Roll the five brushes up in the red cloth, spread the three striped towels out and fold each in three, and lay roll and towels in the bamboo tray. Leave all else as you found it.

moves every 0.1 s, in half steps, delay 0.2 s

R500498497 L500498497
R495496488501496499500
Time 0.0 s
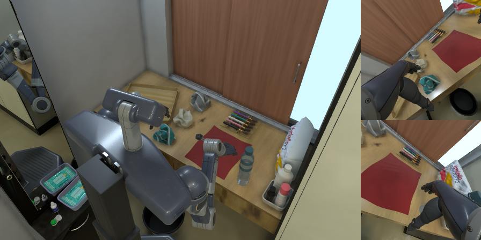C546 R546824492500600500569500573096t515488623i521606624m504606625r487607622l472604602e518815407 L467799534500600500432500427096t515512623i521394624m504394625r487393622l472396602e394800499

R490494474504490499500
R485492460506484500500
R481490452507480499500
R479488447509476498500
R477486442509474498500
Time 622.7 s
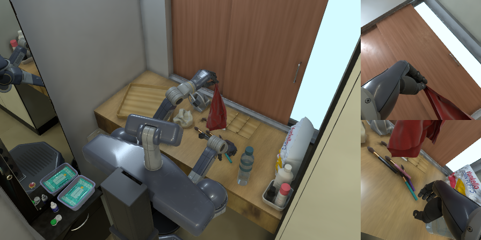C546 R550836506500600500563500578040t514520625i521574626m504574625r488575621l472576609e493827435 L536751555566555551456583466000t514459625i525452625m504452625r488453621l472451610e452812517

L462494502
L460494501
L459494499
L460496498
L461498495
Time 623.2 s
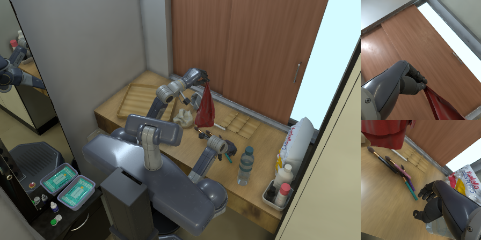C546 R550836506500600500563500578040t514520625i521574626m504574625r488575621l472576609e493827435 L525750557566555551456583466000t514459625i525452625m504452625r488453621l472451610e446814518

L458496492499502501500e472502501
L458498489e469502501
L458498487500502500500
L458498484500502500500
L458498484
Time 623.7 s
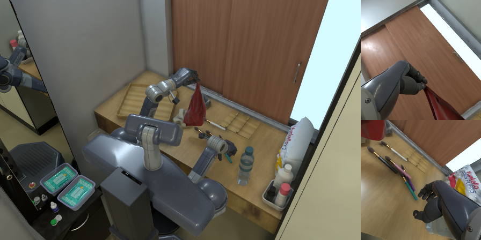C546 R550836506500600500563500578040t514520625i521574626m504574625r488575621l472576609e493827435 L513749556567556550456583466000t514459625i525452625m504452625r488453621l472451610e439815518

L460498485500502500500
L461498484
L463498483500502500500
L467500484
L470498484501502501500
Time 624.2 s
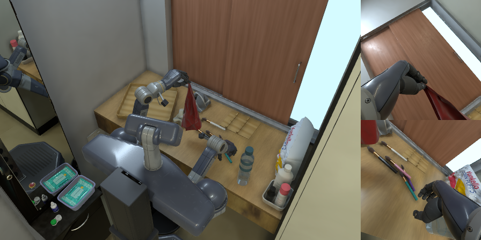C546 R550836506500600500563500578040t514520625i521574626m504574625r488575621l472576609e493827435 L500749552568555549456583467000t514459625i525452625m504452625r488453621l472451610e431817516

L474498483
L478498482500502500500
L480500481
L481498482500502500500
L484498482
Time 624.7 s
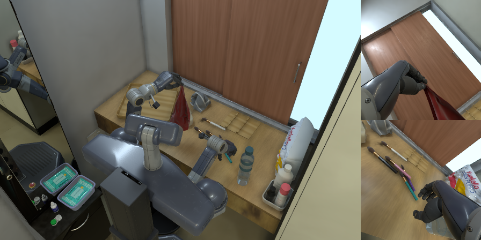C546 R550836506500600500563500578040t514520625i521574626m504574625r488575621l472576609e493827435 L493749548568555548455583468000t514459625i525452625m504452625r488453621l472451610e428818515

L484500482500502500500
L483498481500504500500
L483498481
L485498484
L492498488
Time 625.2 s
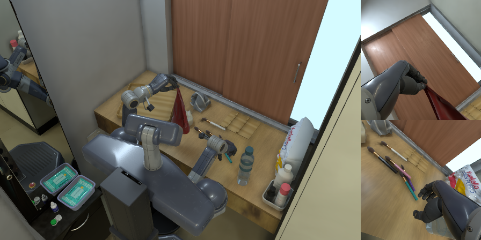C546 R550836506500600500563500578040t514520625i521574626m504574625r488575621l472576609e493827435 L488749544570555546454583469000t514459625i525452625m504452625r488453621l472451610e425819514

hold
hold
hold
hold
hold
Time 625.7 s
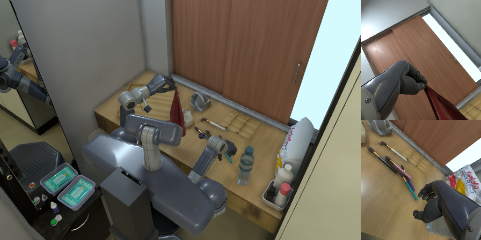C546 R550836506500600500563500578040t514520625i521574626m504574625r488575621l472576609e493827435 L486749542570555546454583469000t514459625i525452625m504452625r488453621l472451610e424819514

hold
hold
hold
hold
hold
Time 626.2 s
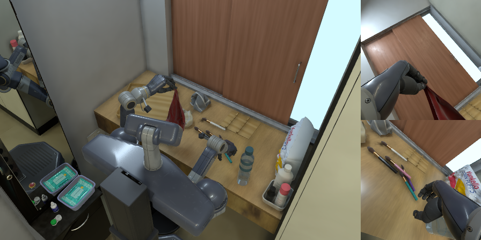C546 R550836506500600500563500578040t514520625i521574626m504574625r488575621l472576609e493827435 L486749542569555546454583469000t514459625i525452625m504452625r488453621l472451610e424818514

hold
hold
hold
hold
hold
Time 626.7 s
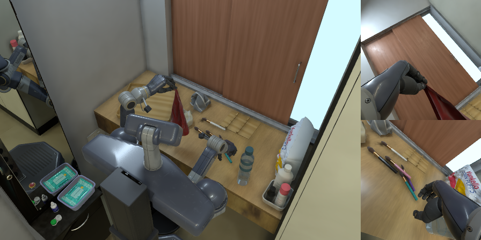C546 R550836506500600500563500578040t514520625i521574626m504574625r488575621l472576609e493827435 L486749542569555546454583469000t514459625i525452625m504452625r488453621l472451610e424818514

hold
hold
hold
hold
hold
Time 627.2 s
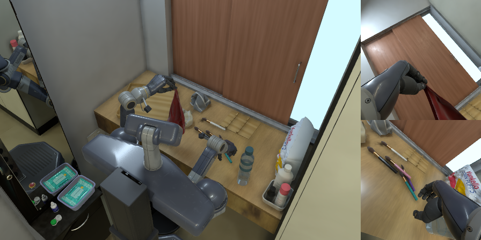C546 R550836506500600500563500578040t514520625i521574626m504574625r488575621l472576609e493827435 L486749542569555546454583469000t514459625i525452625m504452625r488453621l472451610e424819514

hold
hold
hold
hold
hold
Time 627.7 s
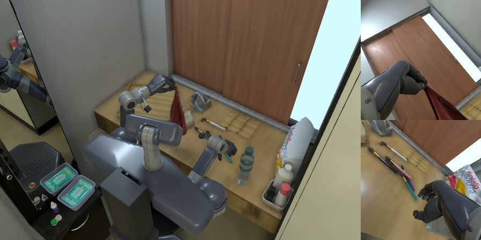C546 R550836506500600500563500578040t514520625i521574626m504574625r488575621l472576609e493827435 L486749542569555546454583469000t514459625i525452625m504452625r488453621l472451610e424819514

hold
hold
hold
hold
hold
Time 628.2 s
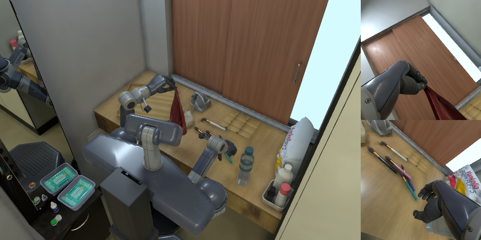C546 R550836506500600500563500578040t514520625i521574626m504574625r488575621l472576609e493827435 L486749542569555546454583469000t514459625i525452625m504452625r488453621l472451610e424819514

hold
hold
hold
hold
hold
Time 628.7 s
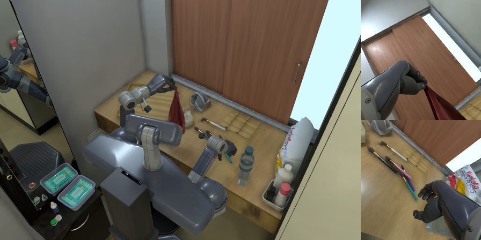C546 R550836506500600500563500578040t514520625i521574626m504574625r488575621l472576609e493827435 L486749542569555546454583469000t514459625i525452625m504452625r488453621l472451610e424819514

hold
hold
hold
hold
R495508510503508497500t501505500i500496500m500497500r500498500l500499500
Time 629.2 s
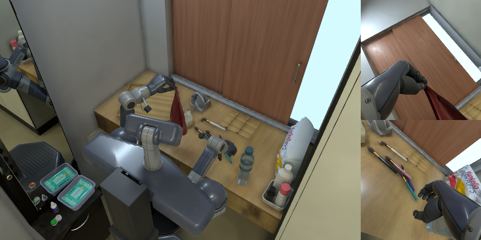C546 R550836506500600500563500578040t514520625i521574626m504574625r488575621l472576609e493827435 L486749542569555546454583469000t514459625i525452625m504452625r488453621l472451610e424819514

R492518524506516495500t501513500i500488500m500489500r500489500l500490500
R490520528506518495500t500507500m500488500r500488500l500489500
R492520526506518495500t500506500i500493500m500494500r500493500l500490500
R489520526505518493500t500501499i500498499r500496500
R490520525505518493500t500507498i500496499m500499499
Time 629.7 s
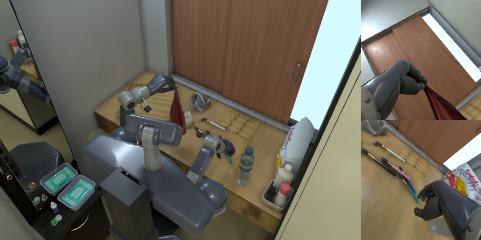C546 R548840512503600503571496570020t515529625i521563626m504564626r488564622l472567610e492827433 L486749542569555546454583469000t514459625i525452625m504452625r488453621l472451610e424818514

R492520526506518495500t500503500i500499500m500497500
R490520528506518495500t500505499i499496499m500498499
R490520528506518495500t501511497i499493498m500496499
R492520524504516496500t500499500i500501500m500499500
R495520515503512497500
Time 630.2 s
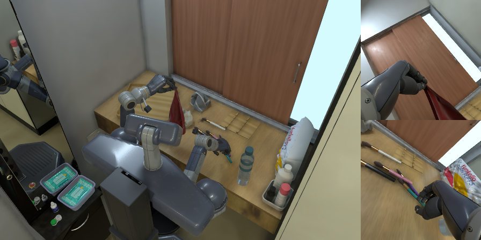C546 R546846520510599506582488557012t515534624i521559625m504562625r488562622l472564610e491826434 L486749542569555546454583469000t514459625i525452625m504452625r488453621l472451610e424818514

R498522507501508499500t499493502
R503522503
R504520502500504500500
R501520501500504500500
R500520503500504500500
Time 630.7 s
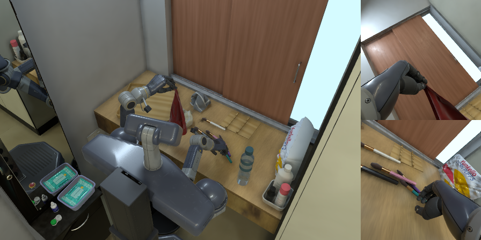C546 R545852524512599507586486549014t515533624i521561625m504561625r488562622l472564610e492826435 L486749542569555546454583469000t514459625i525452625m504452625r488453621l472451610e424818514

R500522503500506500500
R503520503
R510510505500498500500
R514502506501496501500e502494509
R518502508501494501500e502494509
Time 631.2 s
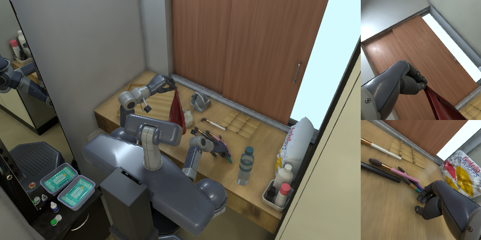C546 R546858525513599506588486546014t515532624i521561625m504561625r488562622l472564610e493826436 L486749542569555546454583469000t514459625i525452625m504452625r488453621l472451610e424818514

R519502509500492500500
R518502508500492500500
R518502508500492500500
R518502508500492500500
R518502508501492499500
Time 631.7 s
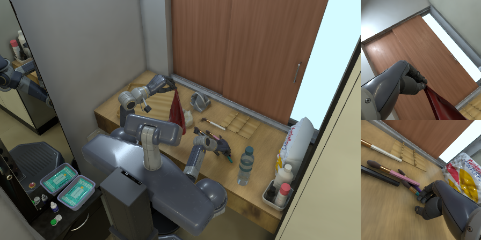C546 R550858528511599507585487551014t515532624i521561625m504561625r488562622l472564610e495825438 L486749542569555546454583469000t514459625i525452625m504452625r488453621l472451610e424819514

R518502508501494499500
R519502507500494500500
R517502509500492500500t501500501
R515502511500490500500
R515502511500490500500
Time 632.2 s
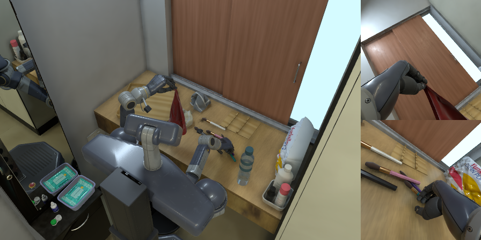C546 R554858531511599508582486556014t515532624i521561625m504561625r488562622l472564610e497825440 L486749542570555546454583469000t514459625i525452625m504452625r488453621l472451610e424819514

R517504509500490500500t501502500
R518504511500490500500
R516504512501490499500
R515504511501492499500
R515504511500492500500t500502499
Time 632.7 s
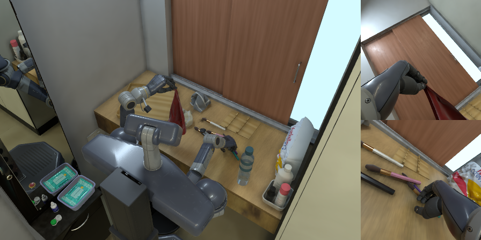C546 R559857535510599509576486564014t515532625i521561625m504561625r488562622l472564610e500823444 L486749542570555546454583469000t514459625i525452625m504452625r488453621l472451610e424819514

R515504511500490500500
R517502509500490500500
R511502503
Rt499499500
hold
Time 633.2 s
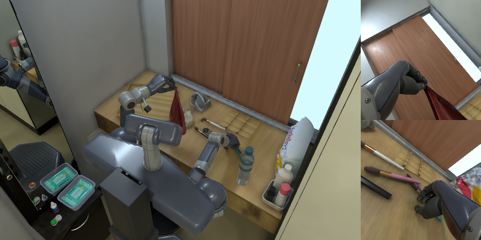C546 R563858539509599510570486570012t516534624i521561625m504561625r488562622l472564610e503822446 L486749542569555546454583469000t514459625i525452625m504452625r488453621l472451610e424819514

hold
Rt499498500
R500500497
R496492493501498499500t499497500
R492482488503496497500t499497501
R489474485504494496500t500499500
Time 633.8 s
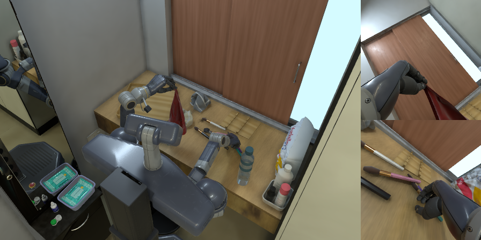C546 R562857538510599510570486570014t515533624i521561625m504561625r488562622l472564610e503822445 L486749542569555546454583469000t514459625i525452625m504452625r488453621l472451610e424818514

R485468484504494496500t500495500i500505500m500506500r500505500l500505500e484504488
R481464482504492496500t500488500i500513500m500513500r500510500l500513500
R475458482506486495500r500510500
R470454482507484496500r500509500
R468450480507484496500
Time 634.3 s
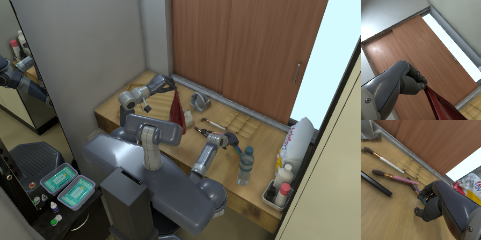C546 R558848534513598516563480575035t515522624i521571625m504572625r488570622l472575610e499825440 L486749542570555546454583469000t514459625i525452625m504452625r488453621l472451610e424818513

R468450480509484495500r500502500
R468450480509484495500
R468450480506484495500
R471454480506486495500
R481472488
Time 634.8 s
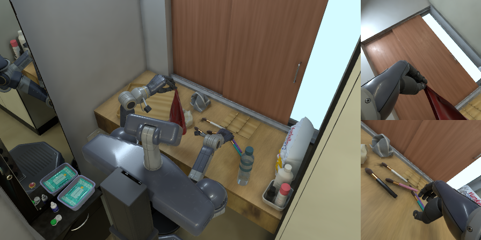C546 R549835530515596525550471582040t515519624i521574625m504574625r488575622l472577610e497829434 L486749542570555546454583469000t514459625i525452625m504452625r488453621l472451610e424818513

R495490494500496500500
hold
hold
hold
hold
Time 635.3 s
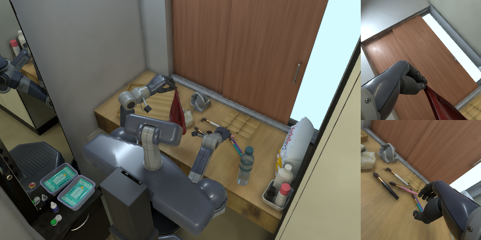C546 R546831529515595527546469584040t515519624i521574625m504574625r488575622l472577610e497829433 L486749542570555546454583469000t514459625i525452625m504452625r488453621l472451610e424819513

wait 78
R499482493507502507500t500498500i500503500m500503500r500503500l500503500e490496504 L506498495499502501500
R498466486512506513500t500495500i500505500m500505500r500505500l500505500 L513498494
R497460481512506516500 L517498492500502503500
R497460481512506516500 L519498491498500504500
R498462483512506516500 L517498492498500504500
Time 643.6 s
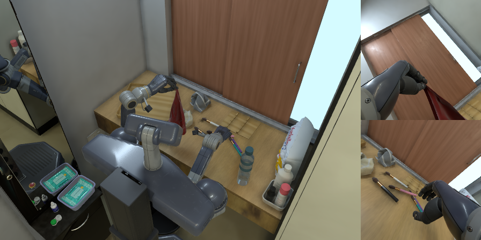C546 R546825527508594533551468580048t514515624i521578625m504578625r488579622l472581610e495828434 L488749542569557545453582469000t514459625i525452625m504452625r488453621l472451610e425817515

R498462483512504516500 L517498492500502503500
R497460484512504516500 L517500492499502501500
R495462483512506516500 L517498492499502501500
R497462481512506516500 L515498492500502503500
R498462483511504515500 L515498492500500503500
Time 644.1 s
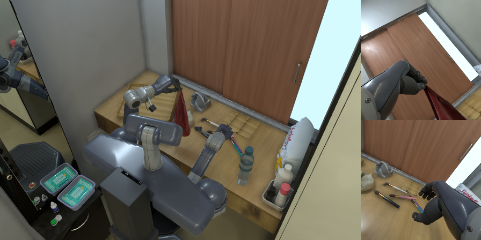C546 R544815523496590543560467573050t514514624i521579625m504579625r488580622l472582610e493827435 L493750540568559543450581468000t514459625i525452625m504452625r488453621l472451610e427815517

R498462483512504513500 L517498492497500503500
R498462483513506515500e485486508 L517498492497502503500
R497462481512506516500 L517498492500502503500
R495462483512506516500 L517498492500502503500
R497462484512506516500 L517498492
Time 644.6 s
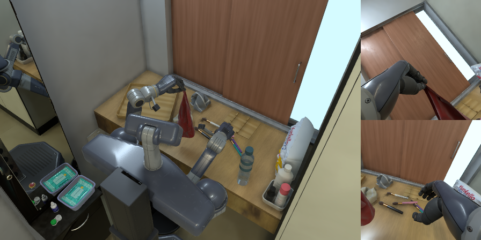C546 R543804519486583554568469566050t514514624i521579625m504579625r488580622l472582610e490823437 L498750539567562541447579468000t514459625i525452625m504452625r488453621l472451610e429813519

R498464483512504516500 L517498492500500503500
R498464483512504516500 L517498492498502504500e501488510
R495464483512506516500 L516498491
R495464486512506516500 L515500492499502501500
R496464487512504513500 L516498491499502501500
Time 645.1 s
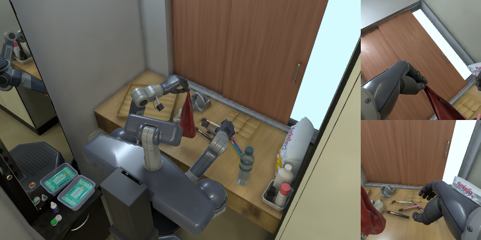C546 R541794516477573564576472559050t514514624i521579625m504579625r488580622l472582610e487820440 L502750538566564539445577467000t514459625i525452625m504452625r488453621l472451610e431810521

R495466488512504513500 L517498492498500504500
R495468491511504515500 L517498492
R493470495509504513500 L517500492500502503500
R493470495511504512500e483478508 L516498494499502501500
R493470495511504512500e481478506 L516498494499502501500
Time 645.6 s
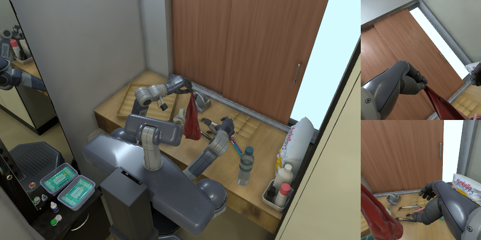C546 R540785515471562572582477553050t514514624i521579625m504579625r488580622l472582610e484815442 L507750537565566538442575467000t514459625i525452625m504452625r488453621l472451610e434807523

R492470497509504513500e486482505 L517498492498502504500
R492472497509504513500 L519498491
R494472497509504513500 L517498492499500501500
R493472498509504513500 L516498491499502501500
R490472498511504512500 L516498491500502503500
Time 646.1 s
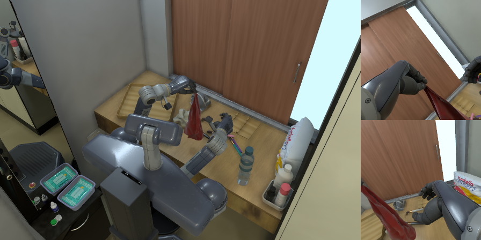C546 R537776515467551579586483548050t514514624i521579625m504579625r488580622l472582610e479810444 L511750536563569536440573466000t514459625i525452625m504452625r488453621l472451610e436805524

R492470497511506512500 L516498494498500504500
R493470495511506512500 L517500492
R492472497509504513500 L517500492500502503500
R492472497509504513500 L517498492500502503500
R493472498511504512500 L517498492497502503500
